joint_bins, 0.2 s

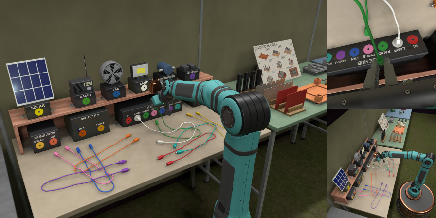R joints -5 -6 115 19 27 -25, 730 94 132, 69 21 -69, -29 96 0, 12. Base. Camera -638 446 819, 86 -25 -45, -28 -96 -1

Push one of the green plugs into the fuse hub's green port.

125 135 134 127 113 132 1 128 128 128
